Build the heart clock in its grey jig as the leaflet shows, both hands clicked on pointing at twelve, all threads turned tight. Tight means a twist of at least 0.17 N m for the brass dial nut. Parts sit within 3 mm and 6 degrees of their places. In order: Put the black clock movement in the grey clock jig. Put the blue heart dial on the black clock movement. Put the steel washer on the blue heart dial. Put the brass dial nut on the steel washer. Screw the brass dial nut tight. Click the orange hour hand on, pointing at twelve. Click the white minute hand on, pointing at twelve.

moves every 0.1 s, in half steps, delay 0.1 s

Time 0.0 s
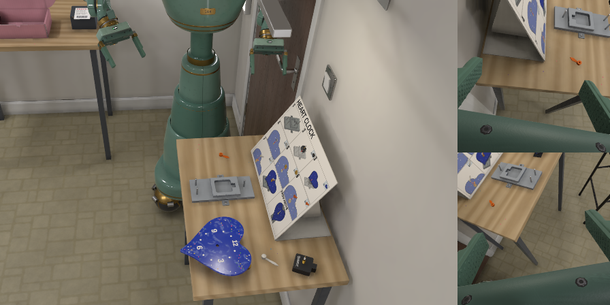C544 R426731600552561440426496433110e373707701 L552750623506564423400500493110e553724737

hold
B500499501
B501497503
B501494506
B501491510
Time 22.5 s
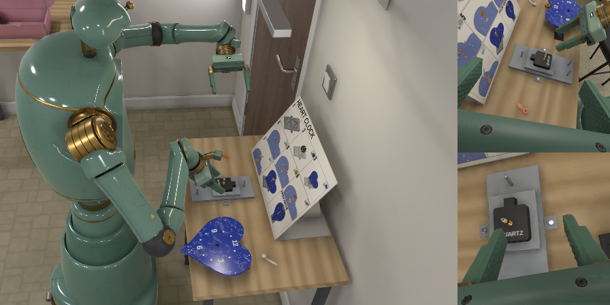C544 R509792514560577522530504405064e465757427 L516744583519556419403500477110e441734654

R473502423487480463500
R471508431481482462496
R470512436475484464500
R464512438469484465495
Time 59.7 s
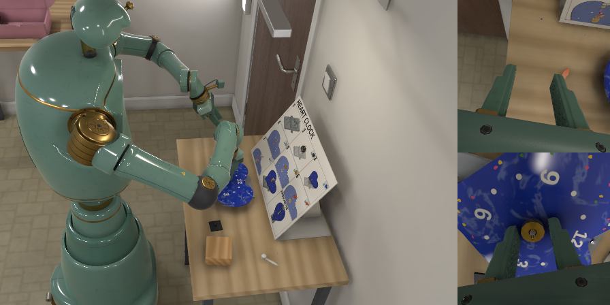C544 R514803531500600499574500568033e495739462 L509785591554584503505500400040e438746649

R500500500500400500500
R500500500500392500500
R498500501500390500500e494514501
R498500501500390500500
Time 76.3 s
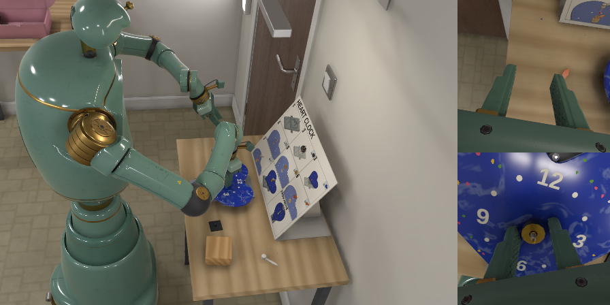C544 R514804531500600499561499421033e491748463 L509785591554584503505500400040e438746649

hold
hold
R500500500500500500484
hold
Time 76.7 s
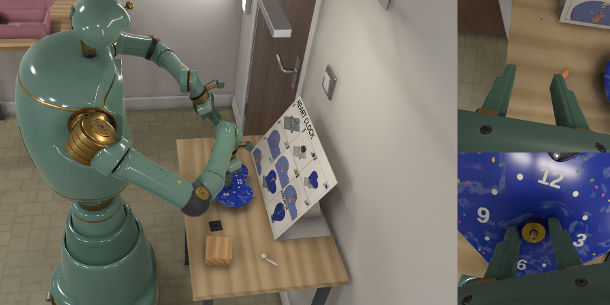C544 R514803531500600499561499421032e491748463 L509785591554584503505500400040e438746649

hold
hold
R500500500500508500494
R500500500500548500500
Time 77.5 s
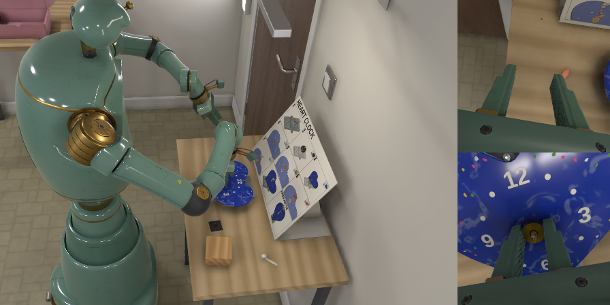C544 R514803531500600500487500401022e491747463 L509785591554584503505500400040e438746649

R500500500499612498500
R500500500499614498500e500498500
R500500500500612500500
R500500500500612500500
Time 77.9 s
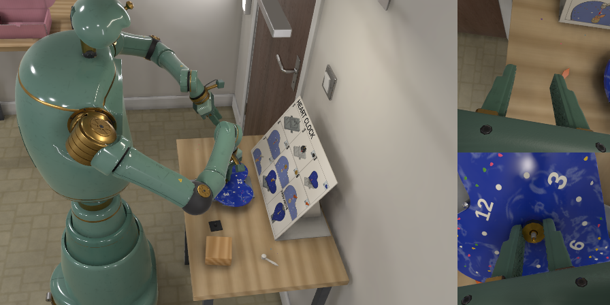C544 R514804531500600499416500446022e492746463 L509785591554584503505500400040e438746649

R500500500500612500500
R500500500500612500500
R500500500500610500500
R500500500500590500500e500500500
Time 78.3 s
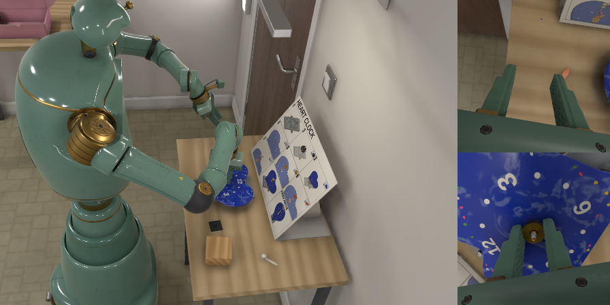C544 R514804531500600499404500528022e493744463 L509785591554584503505500400040e438746649

R500500500499568498500
R500500500499558498500
R502500499502556499500
R502500499502556499500
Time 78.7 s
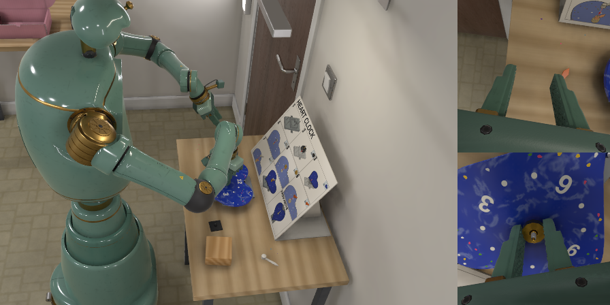C544 R514804531500600499428500570022e493744463 L509785591554584503505500400040e438746649

R502500499500556500500
R502500499500556500500
R502500499499552498500
R502500499499534498500
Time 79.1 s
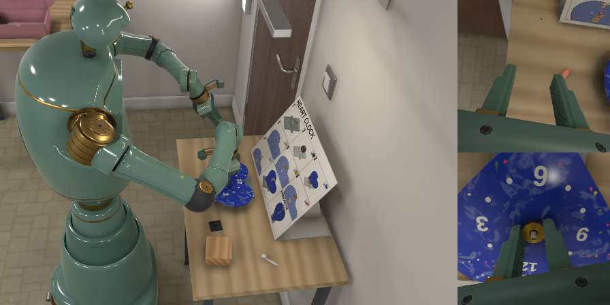C544 R514804531500600499462501593022e494742463 L509785591554584503505500400040e438746649

hold
hold
R502500499500516500500
R502500499500530500500
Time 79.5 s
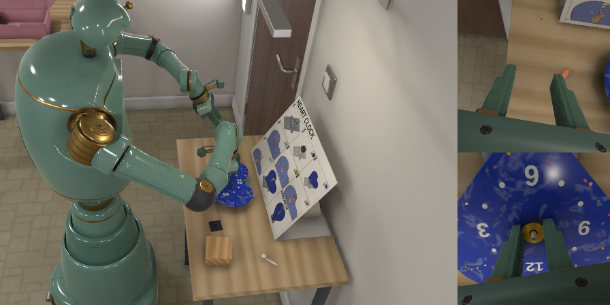C544 R514804531500600499472501596022e494742463 L509785591554584503505500400040e438746649

R500500500500522500500
hold
hold
R500500500502502499511
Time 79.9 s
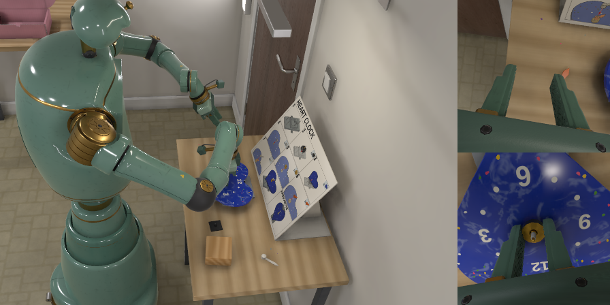C544 R514804531500600499480501598023e494742463 L509785591554584503505500400040e438746649

hold
hold
hold
R499496498 L499500498500502500500
R499476498 L499508491500508500500
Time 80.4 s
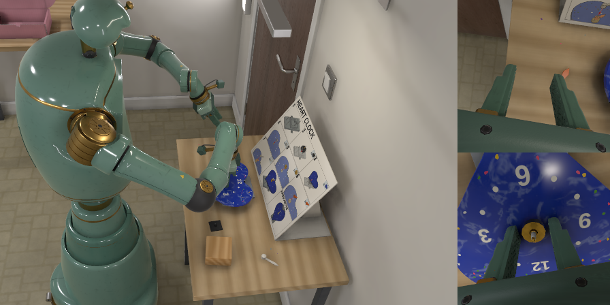C544 R514803531500600500481500598034e494742462 L509785591554584502505500400040e438746649

R501456494499494498500 L501518483501518502500
R509442480496468493500e509474480 L505526474499530503500
R518438461495442489500 L507532465498538501500
R526452446492426486500 L505538462500542500500
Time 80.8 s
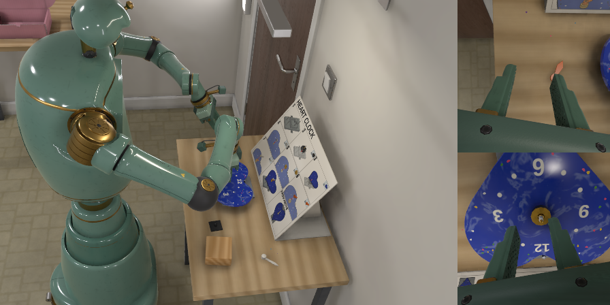C544 R516792527505600499459503591034e495736457 L510791585553585491484500401040e438747648

R532472433488416484503 L502540461499542498500
R535488427485410483500 L504540465497542499500
R535500424481412484500 L503538467499538498500
R537508423479414485500 L501528476498530497500
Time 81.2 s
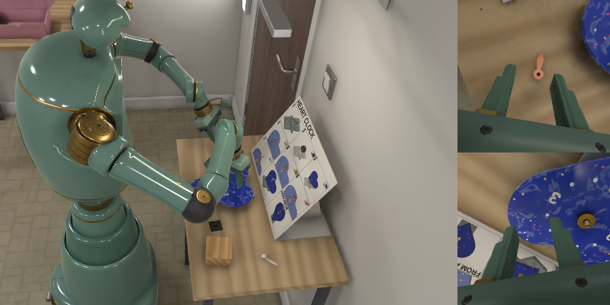C544 R523788511520598495413519545037e492735444 L511800577548584476455500411040e439749647

R537512423477414486500 L499518484498520497500
R536518421474414485500 L500508493499510498500
R537520419472414485503
R538520417467416485500
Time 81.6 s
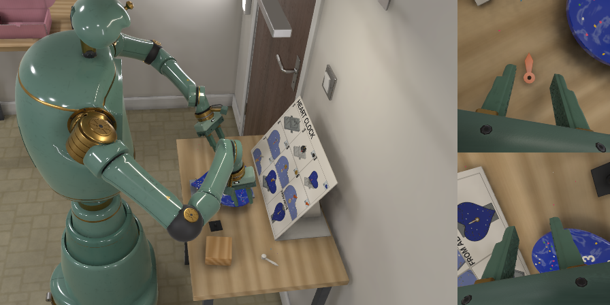C544 R532792493533594494408531478039e484737431 L511803575547583470446500416040e439749646

R538520420463418485500 L498500501
R536522421460418485500
R534524422458420486500
R534526425459424488500
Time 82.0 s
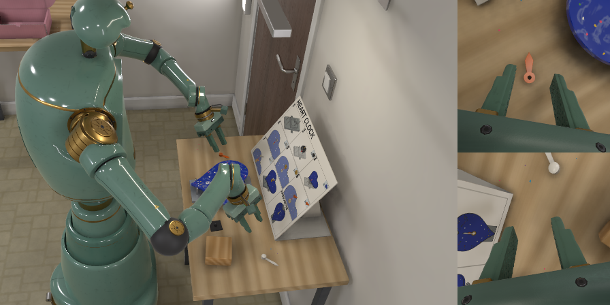C544 R540797475547588492444523420040e476734420 L511803575547583470446500416040e438749646

R532528433460432489500
R524522448466446491500
R517516463476462491500
R507510481488480496500
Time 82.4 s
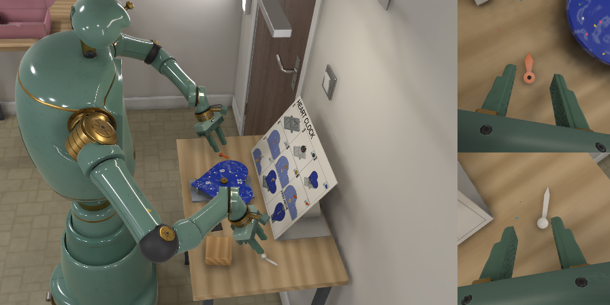C544 R545802463556583492483502401040e472732415 L511803575547583470446500416040e438749646

R501504494
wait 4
R498498501
hold
hold
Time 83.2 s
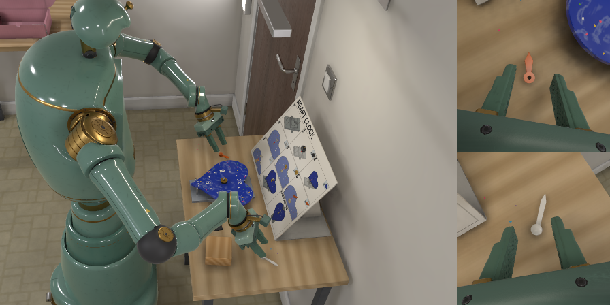C544 R545803463556582492485500401040e471732415 L511803575547583470446500416040e438749646

R500498500 L502508499500500500490
L503518498500498500482
L506526499
L508530497500498500500
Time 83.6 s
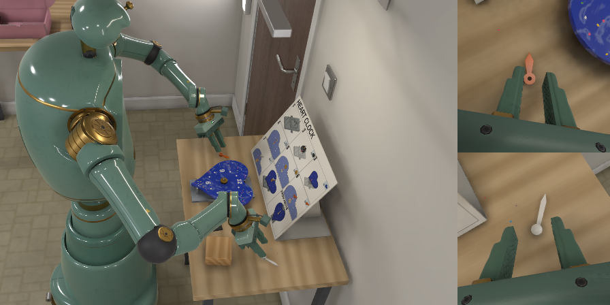C544 R546803463556582492485500401040e471732415 L512805575547583471447500415022e439751645

L505528497
L502520499
L502510499
hold
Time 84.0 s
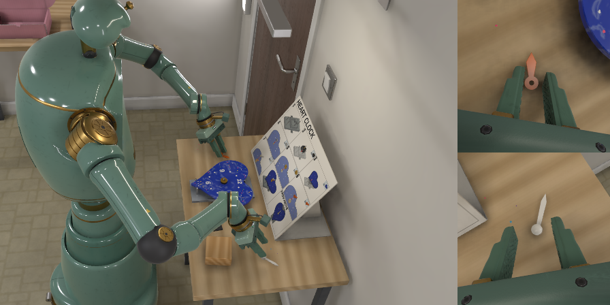C544 R546803463556582492485500401040e471732415 L513811574547583471448500415022e439753643

hold
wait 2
L498498501500500500478
hold
hold
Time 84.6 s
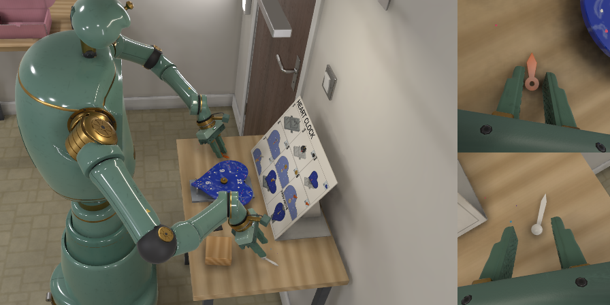C544 R546803463556582492485500401040e471732415 L513811574547583471448500415013e439753643

hold
L500488496500498500500e496504498
L497468492500496500500
L495446480500490500500
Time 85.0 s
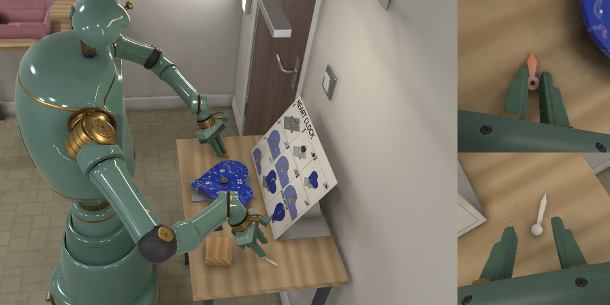C544 R546803463556582492485500401040e471732415 L513809574547583471449500414014e439753643

L496430463501480502500
L499432442501472502500
L504450422503468501500
L508466410502468499500
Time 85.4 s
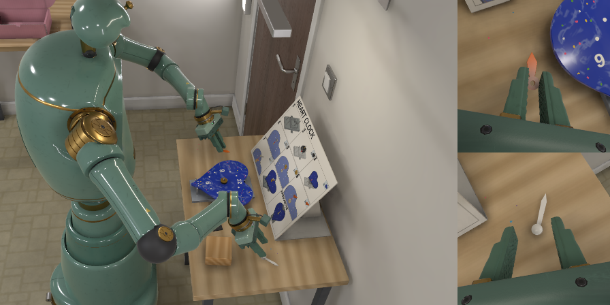C544 R545803463556582492485500401040e471732415 L512795564551584480464499407014e448754634

L509478405502470499500
L511486404502470499500
L512492405501472497500
L509494419501476497500
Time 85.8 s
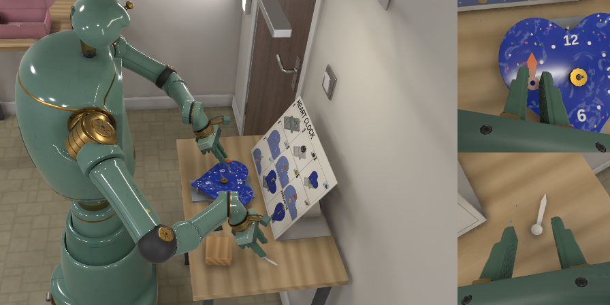C544 R546803463556582492485500401040e471732415 L514791543554584493487500401014e458759609

L505496440499482498500
L502498466499490498500
L500498488
hold
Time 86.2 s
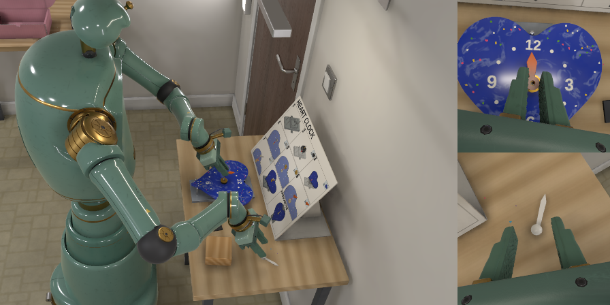C544 R546803463556582492485500401040e471732415 L515791532555583499498500400014e459760598

L500500500
hold
hold
hold
hold
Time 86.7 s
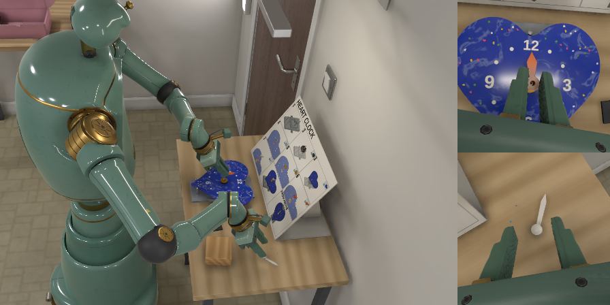C544 R546803463556582492485500401040e471732415 L516791532555583499498500400014e459760598

hold
hold
L501500502
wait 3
L497510499497506499500
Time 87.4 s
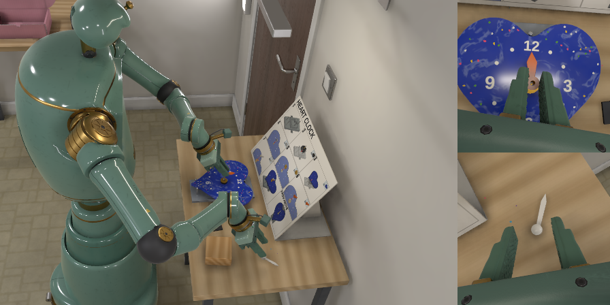C544 R546803463556582492485500401040e471732415 L516791532555583499498500400014e460760598

L496522498497510499500
L499522498499508498500
L499518498
L498516501
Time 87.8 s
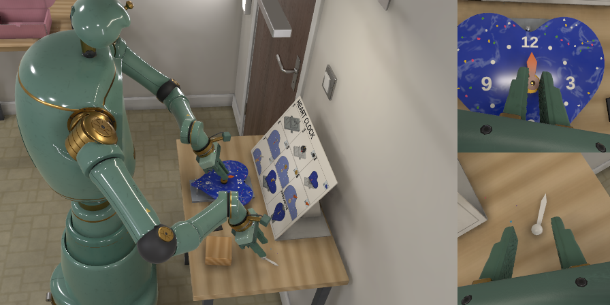C544 R546803463556582492485500401040e471732415 L516796531556583495492499400014e459760601

L498516501
hold
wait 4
L500506500
L500510500
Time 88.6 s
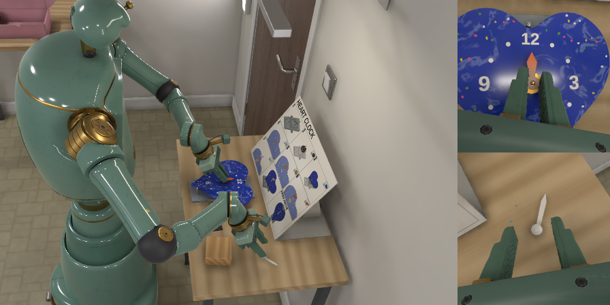C544 R546803463556582492485500401040e471732415 L516798531556583495493499400014e458761601

L498516501
L498520501499500503500
hold
hold
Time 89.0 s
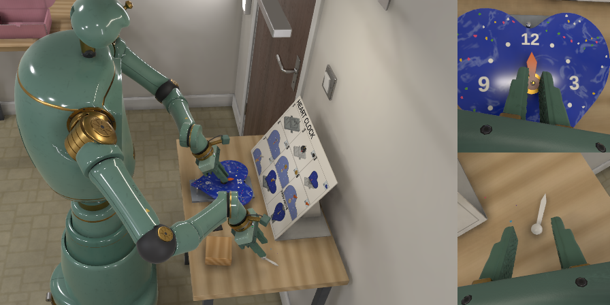C544 R545803463556582492485500401040e471732415 L516798531557582495493499400014e458761601

L500512500
L500504500
L498498501
L498492501
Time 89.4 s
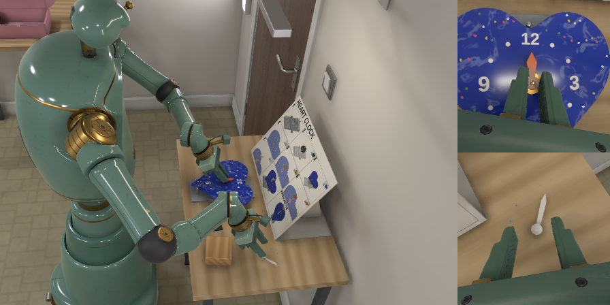C544 R546803463556582492485500401040e471732415 L516798531555583495492499400014e458761601

hold
L499492498
hold
hold
